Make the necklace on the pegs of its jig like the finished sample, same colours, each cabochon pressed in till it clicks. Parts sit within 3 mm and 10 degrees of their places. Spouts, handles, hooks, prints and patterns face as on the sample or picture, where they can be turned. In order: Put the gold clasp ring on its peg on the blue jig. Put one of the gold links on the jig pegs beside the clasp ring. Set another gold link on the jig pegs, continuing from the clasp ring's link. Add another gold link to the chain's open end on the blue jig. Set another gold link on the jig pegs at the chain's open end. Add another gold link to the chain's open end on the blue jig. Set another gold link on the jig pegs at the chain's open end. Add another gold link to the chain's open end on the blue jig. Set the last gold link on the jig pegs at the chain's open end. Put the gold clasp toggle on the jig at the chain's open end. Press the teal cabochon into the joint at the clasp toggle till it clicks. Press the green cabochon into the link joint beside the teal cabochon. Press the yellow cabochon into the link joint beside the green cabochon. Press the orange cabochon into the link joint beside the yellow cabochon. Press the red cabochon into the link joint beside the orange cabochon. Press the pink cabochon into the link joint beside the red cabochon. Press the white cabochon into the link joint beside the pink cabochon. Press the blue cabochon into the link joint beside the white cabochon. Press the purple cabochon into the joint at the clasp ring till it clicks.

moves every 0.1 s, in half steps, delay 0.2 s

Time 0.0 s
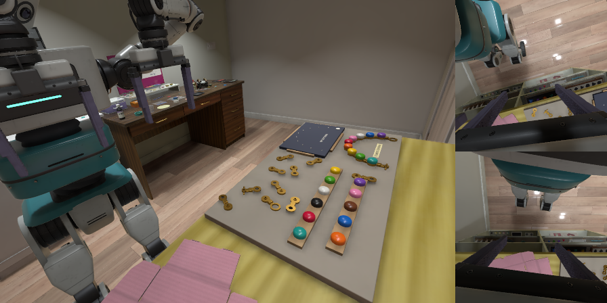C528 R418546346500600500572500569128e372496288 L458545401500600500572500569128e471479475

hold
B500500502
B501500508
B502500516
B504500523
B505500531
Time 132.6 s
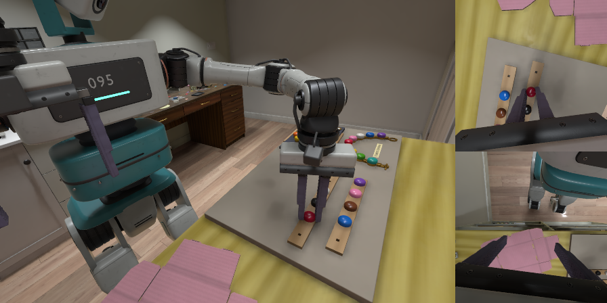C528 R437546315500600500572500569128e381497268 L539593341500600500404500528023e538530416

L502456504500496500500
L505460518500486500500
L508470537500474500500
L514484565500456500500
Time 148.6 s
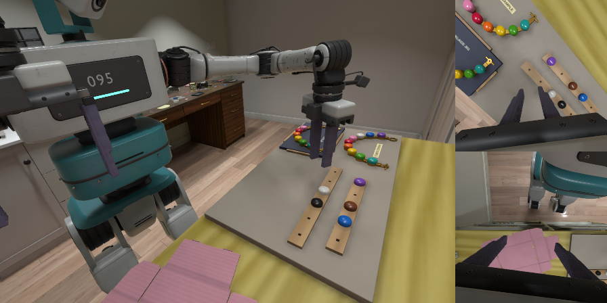C528 R437546315500600500572500569128e381496268 L557583373500600501528501404038e537525445

L493516455
L497516480498502500500
L500512494
L502506502
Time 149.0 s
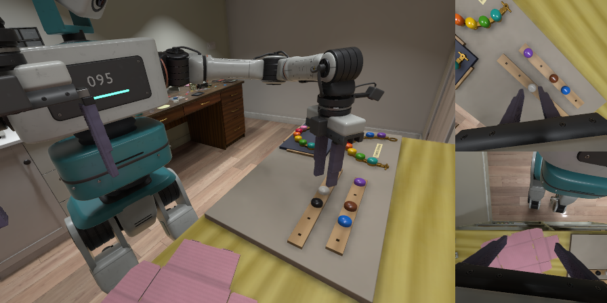C528 R437546315500600500572500569128e381496268 L555587362500600500524500403038e538528434

L500502502
hold
hold
hold
L500512500
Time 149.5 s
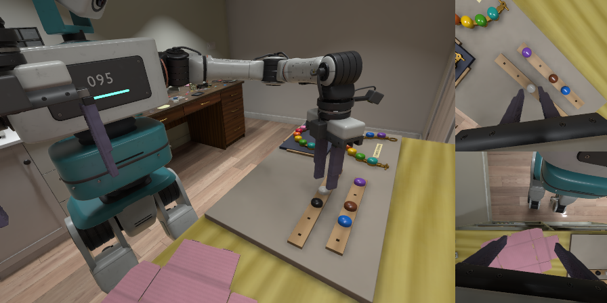C528 R437546315500600500572500569128e381496268 L555587362500600500524500403038e538528435

L500522500
L500526500
L500526500
L500520500
L500514500500500500462
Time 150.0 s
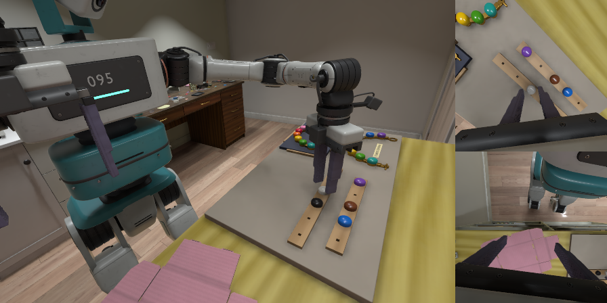C528 R437546315500600500572500569128e381496268 L555592362500600500524500403038e538530435

hold
hold
hold
hold
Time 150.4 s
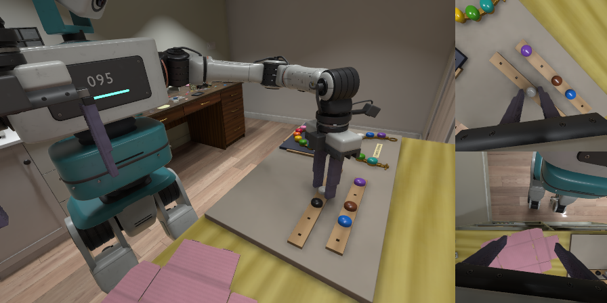C528 R437546315500600500572500569128e381496268 L555594362500600500524500403038e538531435

hold
hold
hold
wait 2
L500498500
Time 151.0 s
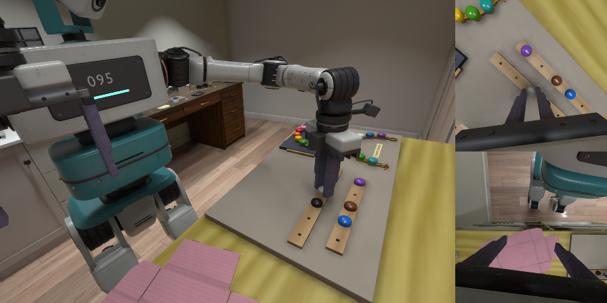C528 R437546315500600500572500569128e381496268 L555594362500600500524500403024e538531435

L500488500
L500476500
L502464500
L502456504
L505460520
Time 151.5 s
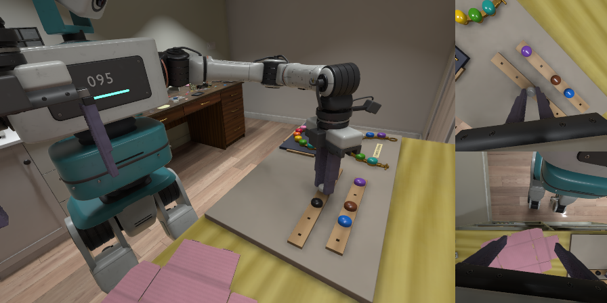C528 R437546315500600500572500569128e381496268 L555591362500600500524500403024e538529435

L508472539
L516484563
L525494590
L530500612500502500500
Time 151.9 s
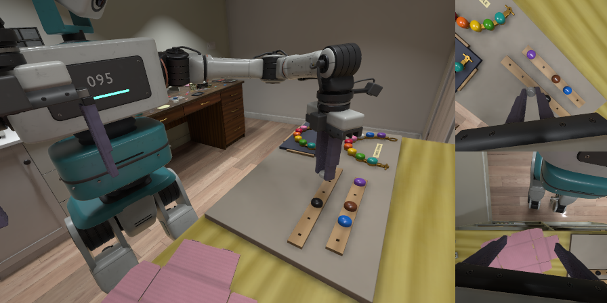C528 R437546315500600500572500569128e381496268 L557583368500600500524500403024e537526442

L531502622
L533500626
L535500628502502500500
L533500628
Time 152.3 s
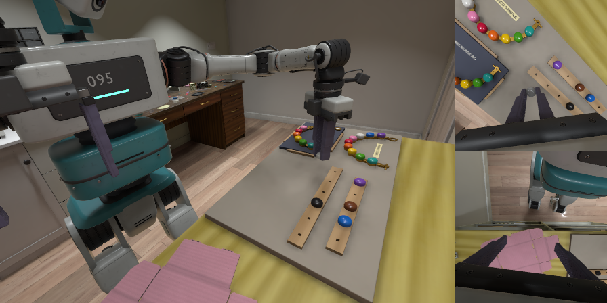C528 R437546315500600500572500569128e381496268 L563583393500600499523499403024e530522464

L533500628
L535500628
L535500628500502500500
L533500626
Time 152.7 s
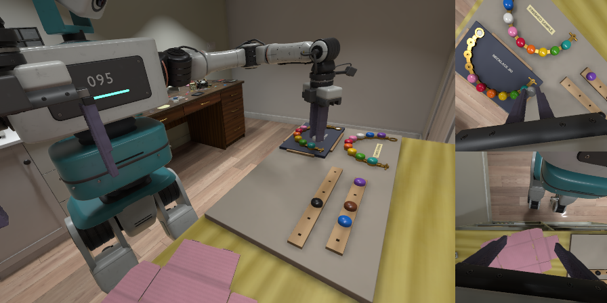C528 R437546315500600500572500569128e381496268 L571583422500600500522500403024e519515479

L533502622502502500500e470490528
L530504610
L525508594
L516514567
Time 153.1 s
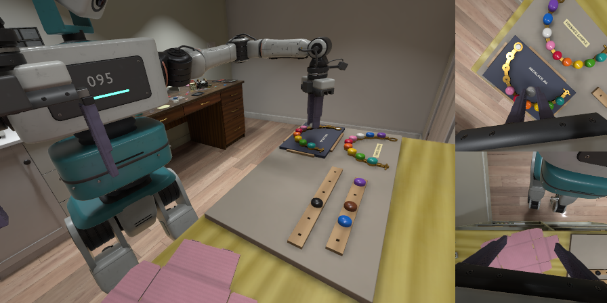C528 R437546315500600500572500569128e381496268 L578583449500600499521500402024e512512486

L510518541
L505518518
L502516506
L502510500
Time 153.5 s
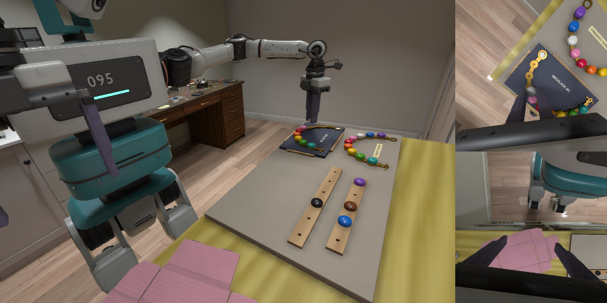C528 R437546315500600500572500569128e381496268 L581586462500600500521500402024e510511487

hold
hold
hold
hold
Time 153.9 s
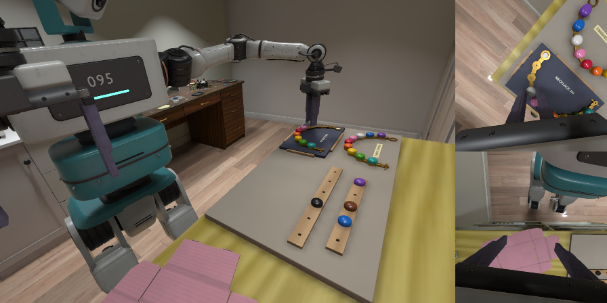C528 R437546315500600500572500569128e381496268 L581588462500600500521500402024e511511487

L498506500
L498512500
L498512500
L500510500
L500508500
L500510500
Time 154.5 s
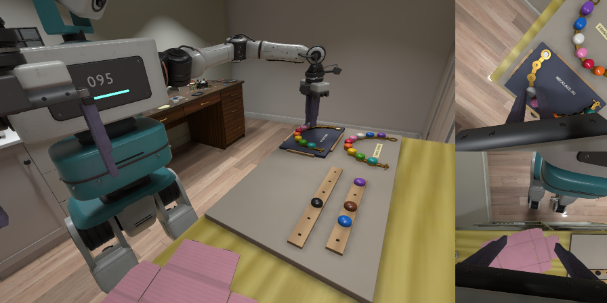C528 R437546315500600500572500569128e381496268 L581590462500600500521500402024e511511487

L500516500
L500526500
L500534500
L500542500
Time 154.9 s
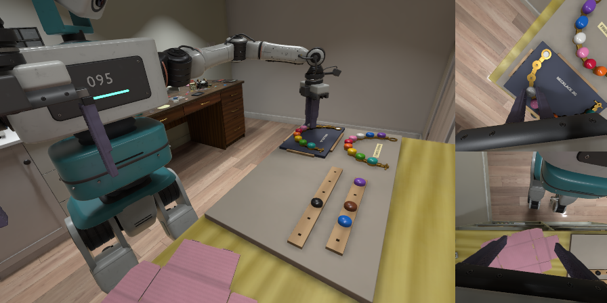C528 R437546315500600500572500569128e381496268 L581591462501600500521500402024e511511487

hold
hold
L500522500
L500506500500502504514
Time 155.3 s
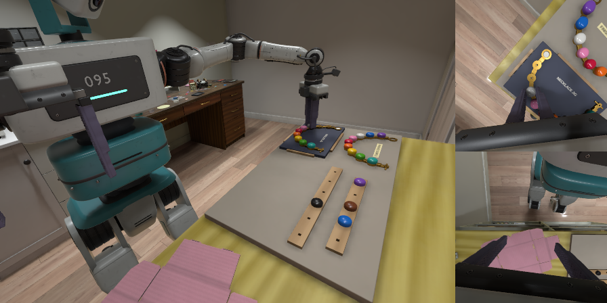C528 R437546314500600500572500569128e381496268 L581592462501600500522500402024e511511486

L500502500
hold
L500500498
hold
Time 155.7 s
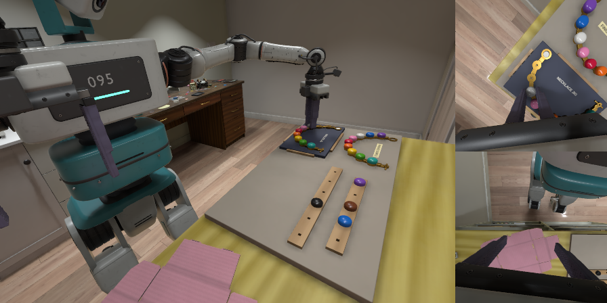C528 R438546315500600500572500569128e381496268 L581592463500600500521500402038e511512486

L500490498
L500478500
L500468500
L500464498
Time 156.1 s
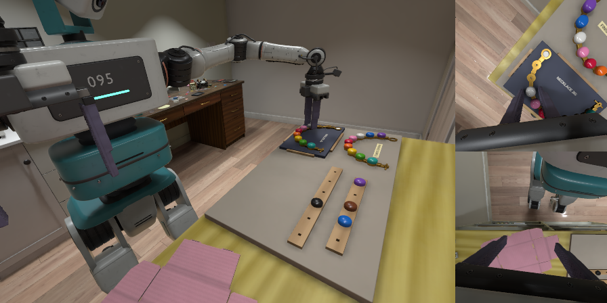C528 R438546315500600500572500569128e381496268 L581590462500600500521500402038e511511487

L499472490
L494482474500502500500
L488492437500504500500
L482498403500508500500
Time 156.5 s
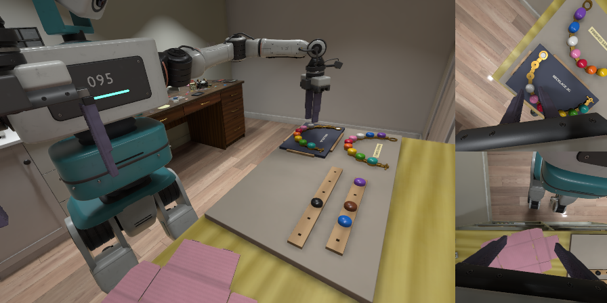C528 R437546315500600500572500569128e381496268 L581584461500600500520500402038e510511487

L475502378500510500500
L472500364500510500500
L470500358500510500500
L472502358500510500500
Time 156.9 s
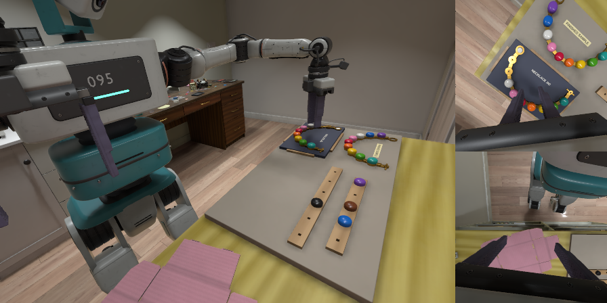C528 R437546315500600500572500569128e381496268 L576583438500600500514500401038e517514481

L472502360500510502500e556532429
L472500360498510502500e553524421
L472498360498510500500
L472500360500510500500
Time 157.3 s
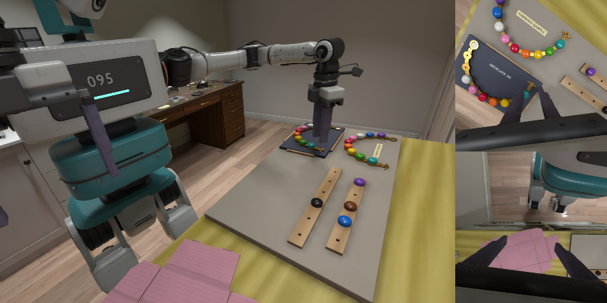C528 R438546315500600500572500569128e381496268 L570583406500600500507500400038e529521466

L472502360500510500500
L472502360498510500500
L472500360498510500500
L472500360498510500500
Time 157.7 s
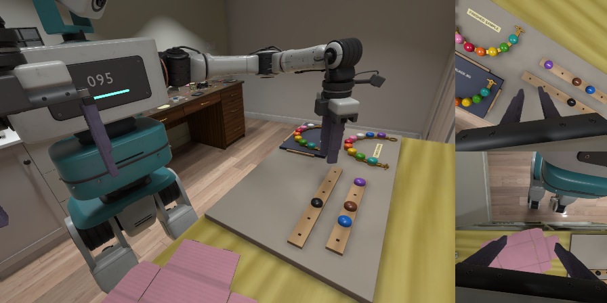C528 R437546315500600500572500569128e381496268 L564583375500600501499501400038e537526441

L474506368500508498500
L475510382498508498500
L483514415498506500500
L491516449498504500500
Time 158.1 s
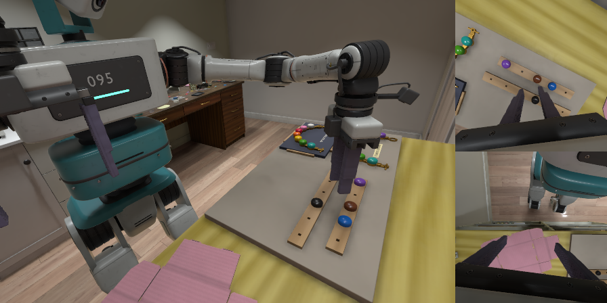C528 R437546315500600500572500569128e381496268 L558584346500600501492501400038e538527414

L497516478
L500512494
L502506500
L500504500
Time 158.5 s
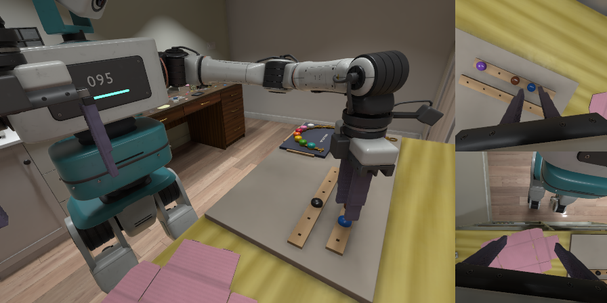C528 R437546315500600500572500569128e381496268 L556587336500600500490500401038e536528408

hold
hold
hold
L500510500
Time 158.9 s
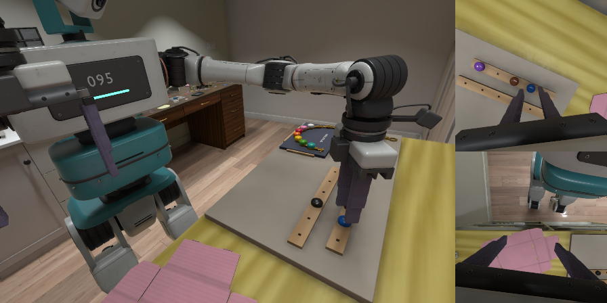C528 R437546315500600500572500569128e381496268 L556588336500600500490500401038e536529408

L502520500
L502526500
L500526500
L500522500
L500514500500500500462
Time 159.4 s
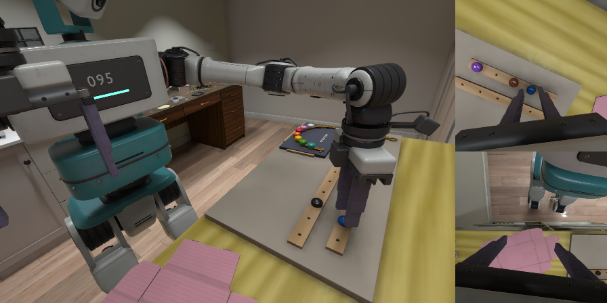C528 R437546315500600500572500569128e381496268 L556592336500600500490500401038e536531408

hold
hold
hold
hold
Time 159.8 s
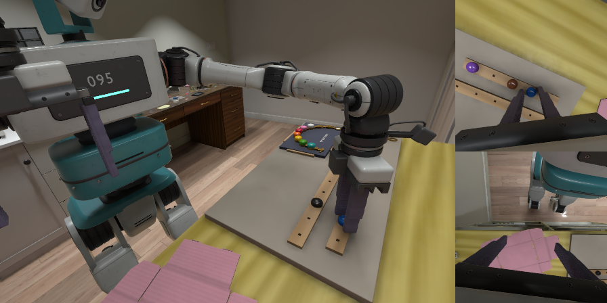C528 R437546315500600500572500569128e381496268 L556594336500600500490500401026e536531408

hold
L500498500
L500488500
L500476500
L500464500
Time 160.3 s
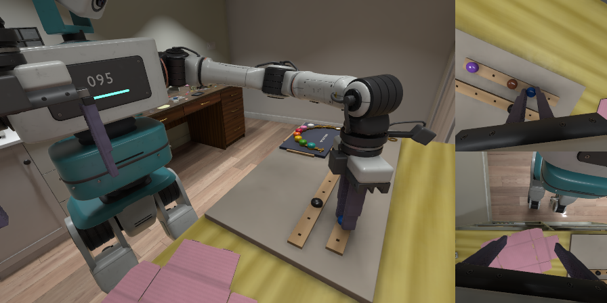C528 R437546315500600500572500569128e381496268 L556594336500600500490500401023e536531408

L502456504
L505460518
L510470539
L518484565
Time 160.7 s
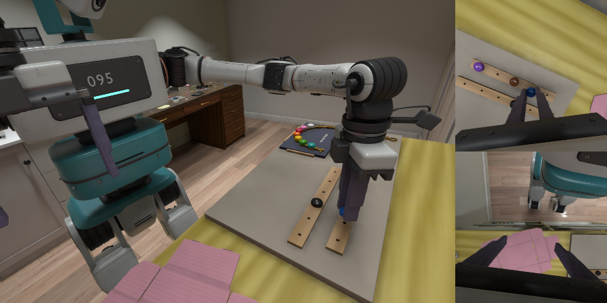C528 R437546315500600500572500569128e381496268 L556586336500600500490500401023e537527409

L525496590500502500500
L530500608
L533500620
L533500626
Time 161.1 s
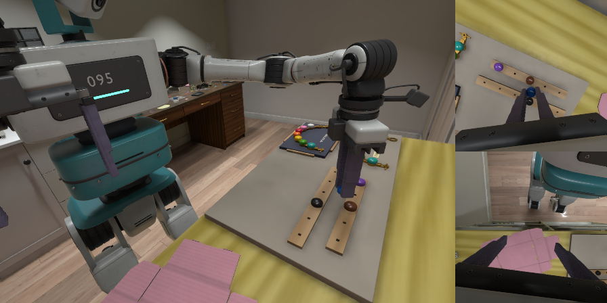C528 R437546315500600500572500569128e381496268 L561583353501600499489499401023e539527427

L533500626
L535500626502502502500
L535500626
L535500626
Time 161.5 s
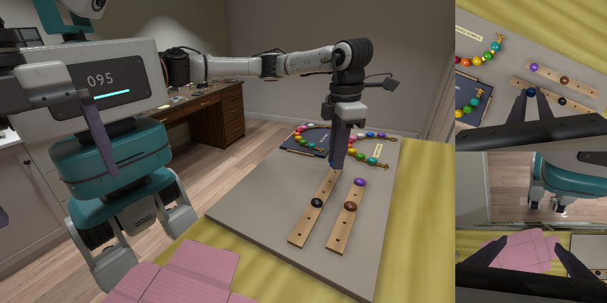C528 R437546315500600500572500569128e381496268 L568583380500600499489499401023e535525451

L535500626
L535500624
L535500626502502498500
L535500626
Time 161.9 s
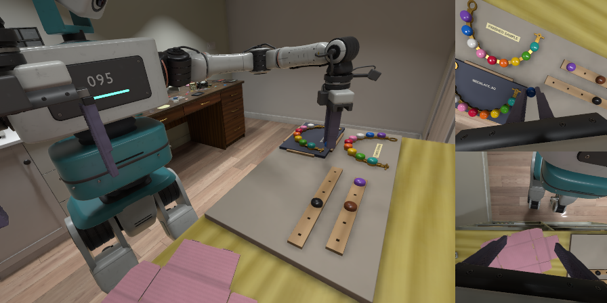C528 R437546315500600500572500569128e381496268 L576583409499600500488500401023e527520468

L535500626
L535500624500500500500
L533502622
L530504608
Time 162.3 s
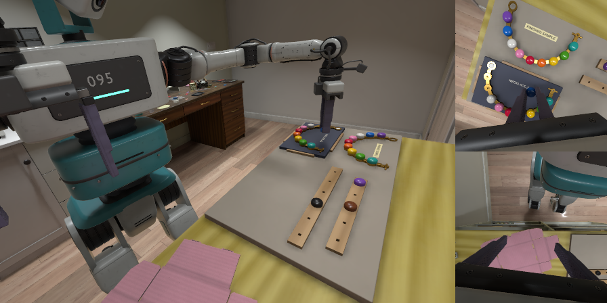C528 R437546315500600500572500569128e381496268 L583583437500600500487500401023e520516478

L525508592502502500500
L518514563
L512518539
L505518518
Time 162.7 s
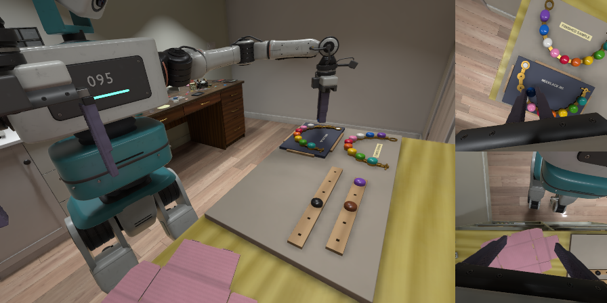C528 R437546315500600500572500569128e381496268 L589584459499600500486500401023e518514481

L502516506
L500510500
hold
L500502498
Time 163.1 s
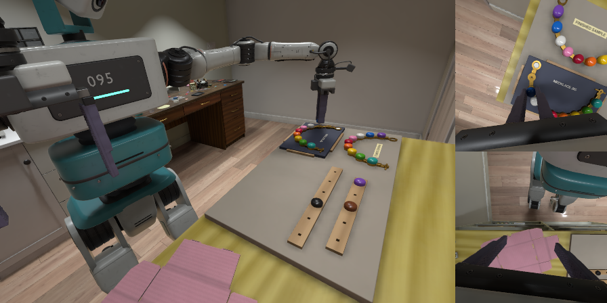C528 R437546315500600500572500569128e381496268 L590588463500600500486500401023e518515480

hold
hold
hold
L500506500
L500512500
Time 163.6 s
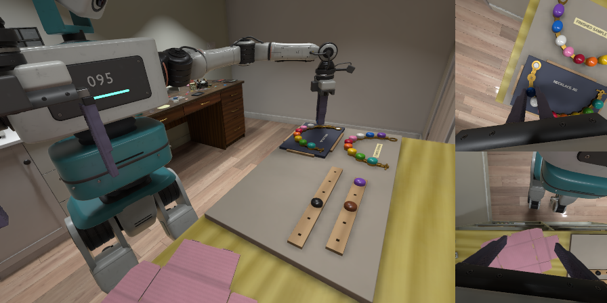C528 R437546315500600500572500569128e381496268 L590588463500600500486500401023e518515480

L500512500
L500508500
L500506500
L500510500
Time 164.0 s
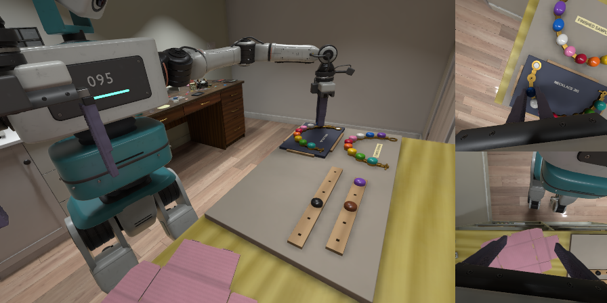C528 R437546315500600500572500569128e381496268 L590591463500600500486500401023e518515480

L500518500
L500524500
L500534500
L500540500
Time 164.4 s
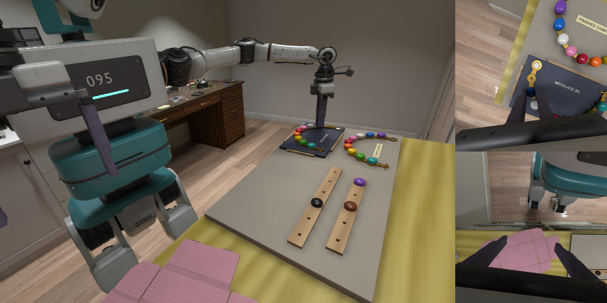C528 R437546315500600500572500569128e381496268 L590591463501600500486500401023e518515480

L500542500
hold
hold
L500522500
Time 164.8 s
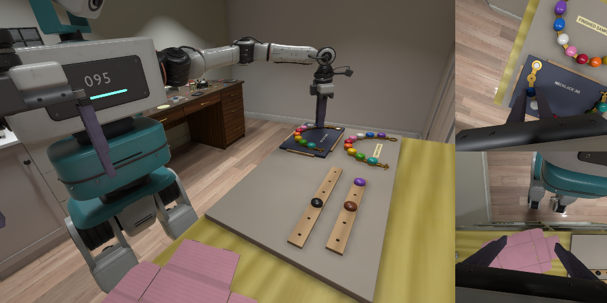C528 R437546314500600500572500569128e381496268 L590592463501600500487500401023e518515480

L500506500500502502515
L500502500
L500502500500500500500
hold
L500498500
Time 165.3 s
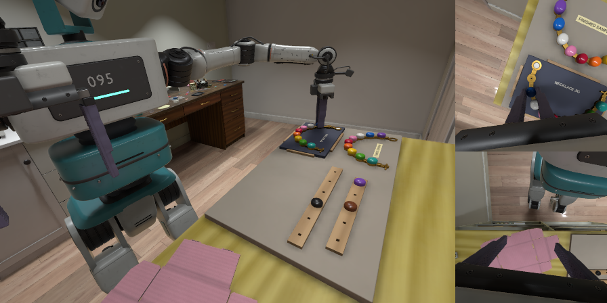C528 R438546315500600500572500569128e381496268 L590592463500600500486500401038e518515480

L500490500
L500478500
L500468500
L500464500
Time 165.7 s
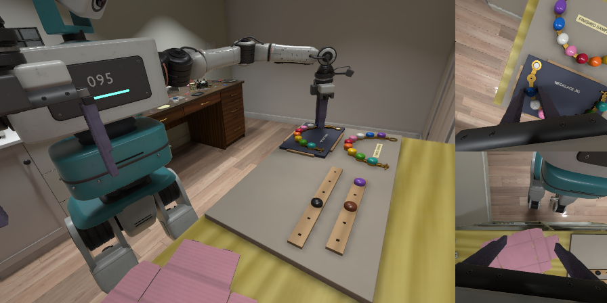C528 R438546315500600500572500569128e381496268 L590590463500600500486500401038e517514481

L499470490
L498482472500502500500
L494492438500506500500
L490498403500510502500
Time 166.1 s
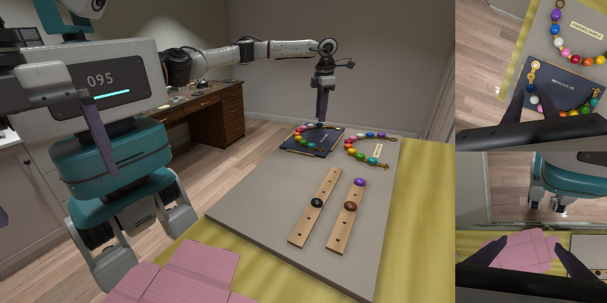C528 R437546315500600500572500569128e381496268 L590583461500600500486500401038e517514481

L487500377500512502500
L486502363500512500500
Re498500500 L486500359500514500500e539520446
L486500359500514500500
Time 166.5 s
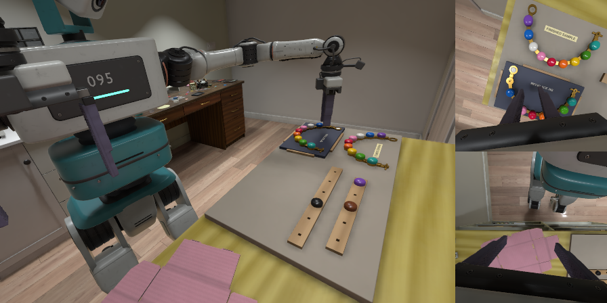C528 R437546315500600500572500569128e381496268 L588583438500600500478500402038e523518474

L486498359500514500500
L484502361500514500500
L486502361498512500500
L486502361498512500500
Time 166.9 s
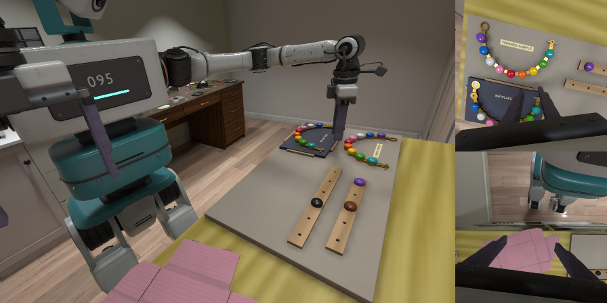C528 R437546315500600500572500569128e381496268 L585583407500600501468501405038e533523457

L486504367500512500500
L487510383500512500500
L491516415498508500500
L495518450498504500500
